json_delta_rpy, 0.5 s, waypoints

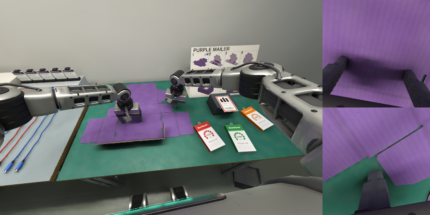R 528 -160 12, -1 -2 -100, 40 91 -2, 0. L 469 97 15, 1 0 -100, 6 100 0, 90. Base. Head -9 50. Camera 113 -12 522, 64 -10 -76, -15 -99 0

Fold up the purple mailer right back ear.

{"right": {"position": {"x": 1.9, "y": 11.6, "z": 4.1}, "rotation": {"roll": 4.2, "pitch": -0.2, "yaw": -0.2}}, "left": {"position": {"x": -4.6, "y": 1.4, "z": -19.0}, "rotation": {"roll": 0.0, "pitch": 0.9, "yaw": 0.0}}, "base": {"forward": 0.0, "left": 0.1, "turn_left": 0.0}}
